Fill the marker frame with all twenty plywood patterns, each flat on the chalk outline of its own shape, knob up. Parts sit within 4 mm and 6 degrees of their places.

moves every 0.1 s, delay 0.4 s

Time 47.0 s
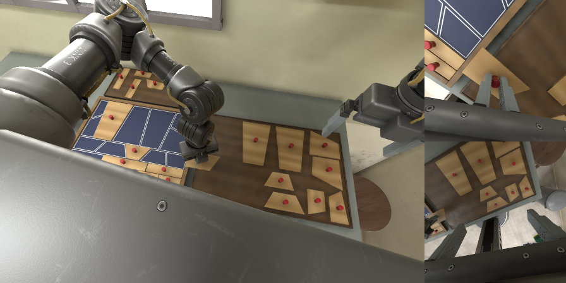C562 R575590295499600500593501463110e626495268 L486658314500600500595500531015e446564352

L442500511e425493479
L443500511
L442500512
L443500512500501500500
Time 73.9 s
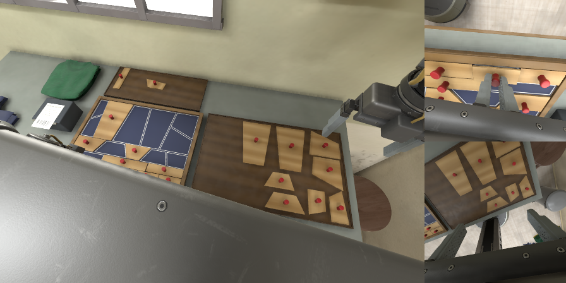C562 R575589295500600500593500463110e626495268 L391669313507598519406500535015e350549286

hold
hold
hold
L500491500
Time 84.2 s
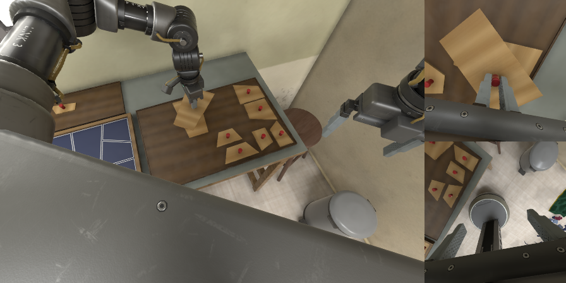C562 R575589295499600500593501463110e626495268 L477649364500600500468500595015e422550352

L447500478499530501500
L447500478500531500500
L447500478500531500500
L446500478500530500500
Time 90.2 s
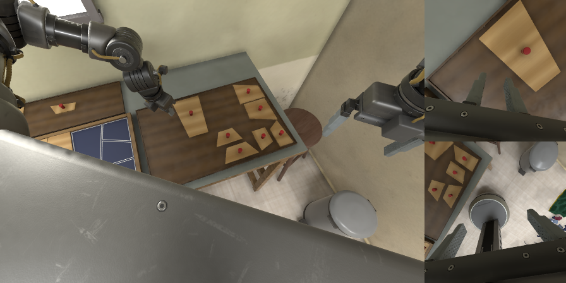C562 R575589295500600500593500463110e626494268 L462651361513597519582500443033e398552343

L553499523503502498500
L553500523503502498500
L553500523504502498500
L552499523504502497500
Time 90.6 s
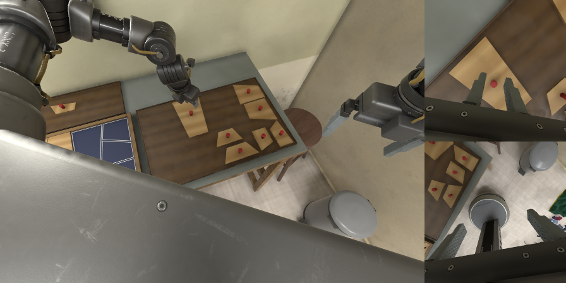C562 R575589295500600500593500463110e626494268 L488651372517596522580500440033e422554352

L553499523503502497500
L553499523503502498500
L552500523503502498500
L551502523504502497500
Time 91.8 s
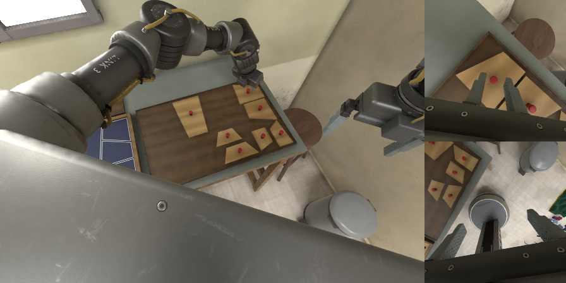C562 R575589295500600500593501463110e625494268 L542656396526592530576500435033e475565345

L499516500500501500494
L499518499
L500514500500500500476
hold
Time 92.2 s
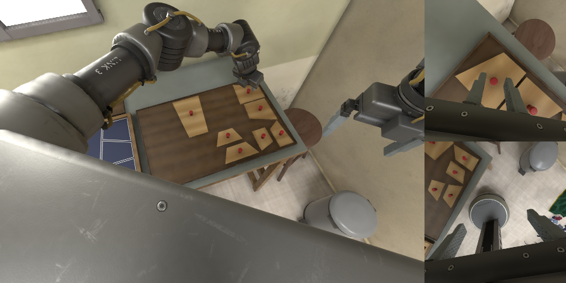C562 R575589295500600500593500463110e626494268 L542656396527591531576500435033e476566345

L500502500
hold
L500501500500500500494
hold
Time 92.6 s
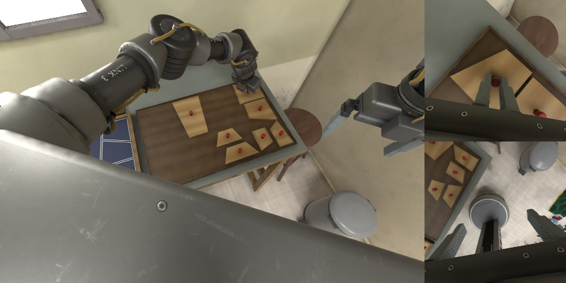C562 R575589295500600500593500463110e626494268 L542662396527591530575500434015e478571343

hold
L500490500
L498479499
L487468494
L474467486e459468520
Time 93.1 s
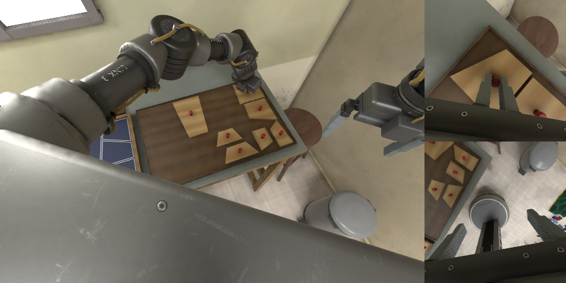C562 R575589295500600500593501463110e626494268 L542662396527591531575500434015e478571343

L461476479
L454489474
L450497472
L449499472
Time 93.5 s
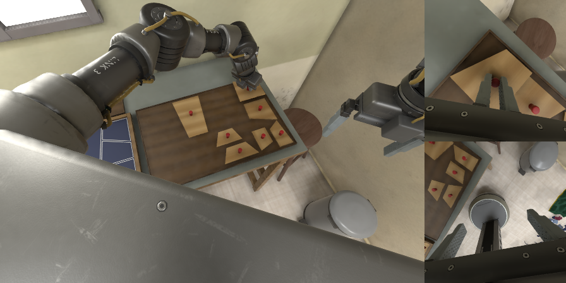C562 R575589295499600500593501463110e625494268 L538653394527591531575500434015e467561349

L449500472
L450500472
L450500471e450495496
L450501472e452496493
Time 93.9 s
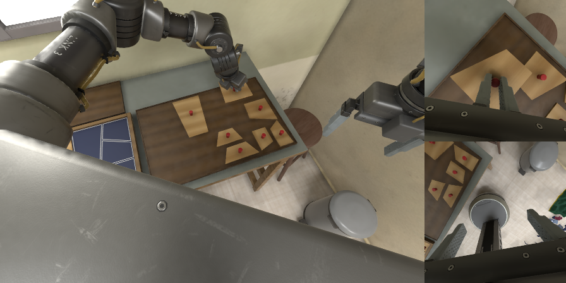C562 R575589295499600500593501463110e626494267 L522648385527591531575500434015e450556353

L449501472e449498490
L449501471e449499487
L449500471e451498483
L450500472500501500500
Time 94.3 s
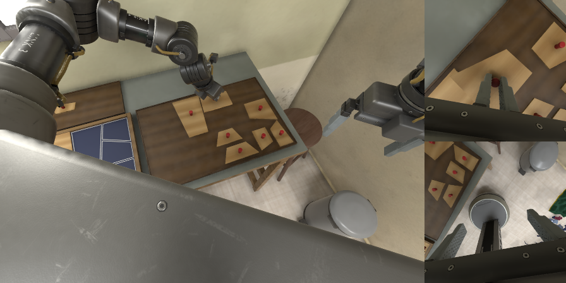C562 R575589295499600500593501463110e626494268 L499648372527591531575500434015e423555352

L451500472
L450500472
L450500472
L450500472
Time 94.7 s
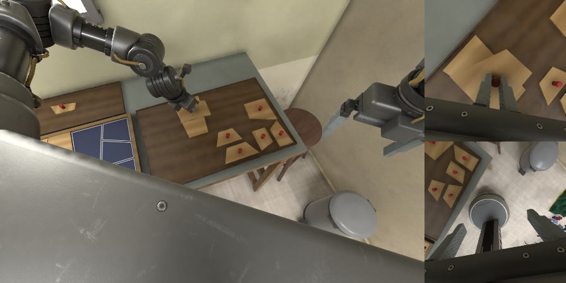C562 R575589295499600500593501463110e626494268 L478648360527591531575500434015e402554345

L451500472
L451500472
L451500473
L451500473
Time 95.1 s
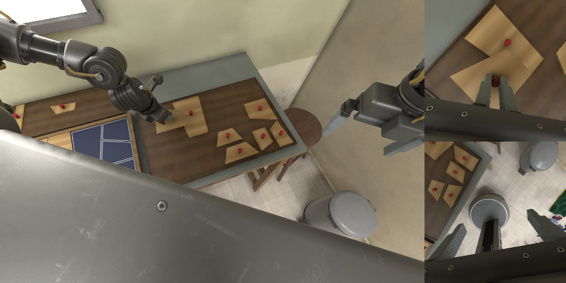C562 R575589295499600500593501463110e626494268 L457648349527591531575500434015e378556330

L451501473
L451502472
L456509474
L462517479
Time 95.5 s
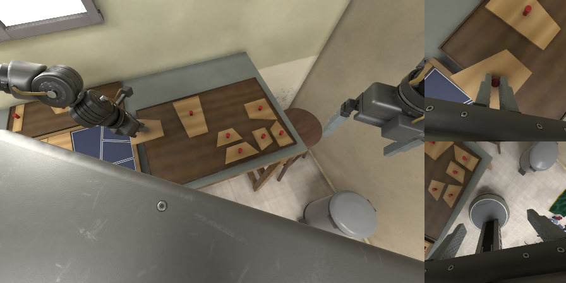C562 R575589295499600500593501463110e626494268 L438648339527591531575500434015e363556312

L476522487
L490521495
L499514500
L500505501500500501500
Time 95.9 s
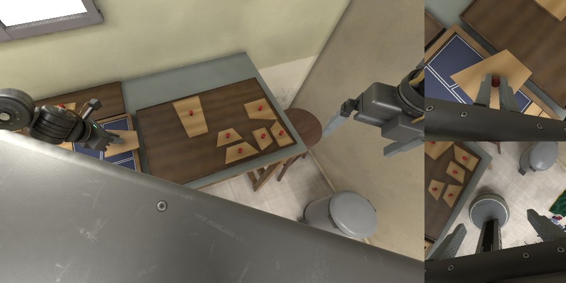C562 R575589295499600500593501463110e626494268 L416651327527591531575500434015e349552282

hold
hold
hold
hold
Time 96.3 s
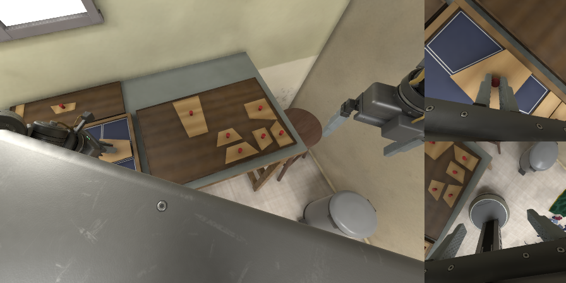C562 R575589295500600500593500463110e626494267 L412658324527591531575500434015e349552283

L501501500
L502502500
L501505500
L500506499
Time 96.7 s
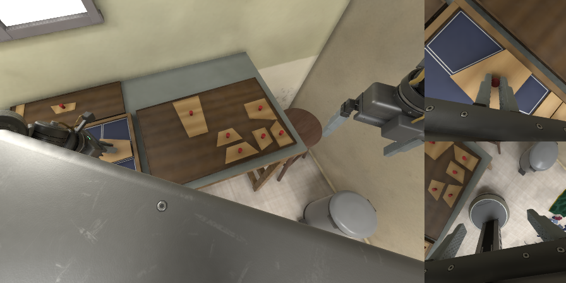C562 R575589295500600500593500463110e626494268 L412658324527591531575501434015e349552284

L500505499
L500503500500500499511
hold
hold
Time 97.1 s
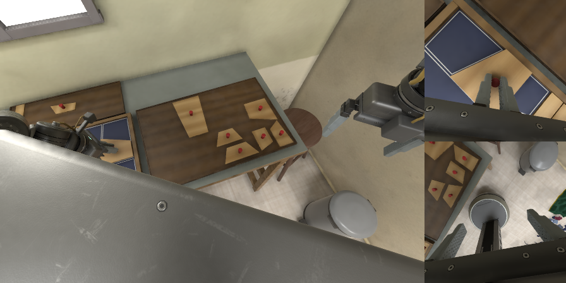C562 R575589295500600500593501463110e626494268 L412659324526591531575501433015e350553285

hold
hold
hold
L501490500
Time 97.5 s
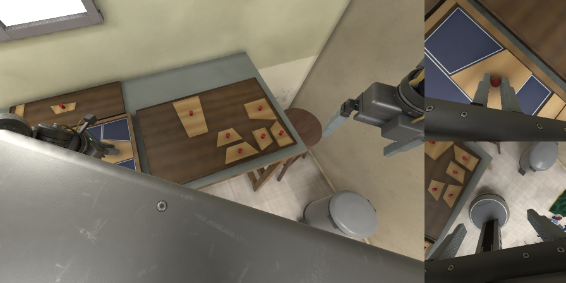C562 R575589295500600500593500463110e626494268 L412660324527591531575500433026e350553286

L504480501499501501500
L518477506
L535481512499502501507
L547488517498503501500
L552495519498503502500
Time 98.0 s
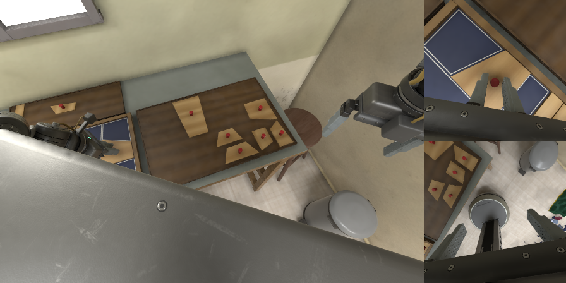C562 R575589295500600500593500463110e626494268 L413656324527591530574500433026e349552283

L552500519498502502500
L552500518498502502500
L552500517498503502500
L552499517499503502500
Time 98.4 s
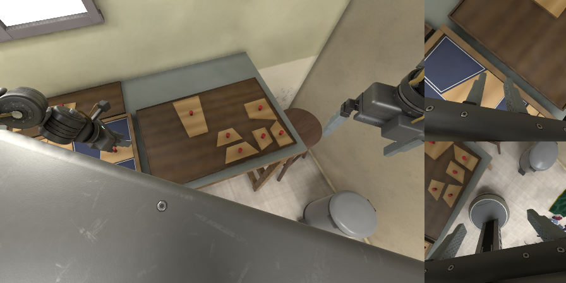C562 R575589295500600500593500463110e626494268 L430651330526592527572500431033e356556302

L551500518499502502500
L551500518499502501500
L552500518498503501500
L551500517498503502500
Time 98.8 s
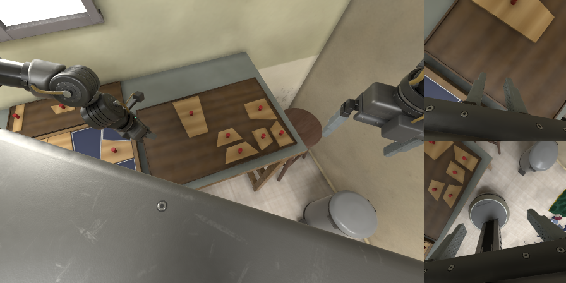C562 R575589295500600500593500463110e626494268 L452651338525594524569500428033e377560329

L551499517499502502500
L552499517499502502500e557497522
L551500517499503502500e555496517
L551500518499503501500e554496512
